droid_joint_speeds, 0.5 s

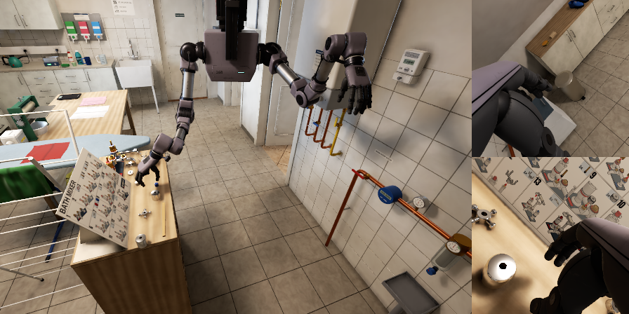R joints 10 8 79 -25 -71 65, 498 -415 75, 0 1 -100, 50 -87 -1, 55, tips 15 12 124, 24 82 125, 5 82 125, -11 40 66, -27 37 59. L joints 57 26 95 27 -115 2, 592 425 530, 0 0 -100, -100 0 0, 96, tips 15 12 123, 26 -105 124, 5 -106 125, -16 -106 122, -40 -102 103. Torso joints 765. Base. Camera 1380 -28 831, -82 5 -57, 4 100 3

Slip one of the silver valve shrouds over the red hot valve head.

[-0.01, 0.00, 0.01, 0.00, 0.00, 0.00, 0.42, 0.000, 0.000, 0.000, 0.000, 0.000, 0.000, 0.000, 0.000, 0.000, 0.000, 0.000, 0.000, 0.000, 0.000, 0.000, -0.01, 0.00, 0.01, 0.01, 0.00, 0.01, 0.00, 0.000, 0.000, 0.000, 0.000, 0.000, 0.000, 0.000, 0.000, 0.000, 0.000, 0.000, 0.000, 0.000, 0.000, 0.000, 0.000, 0.134, 0.106, -0.093]
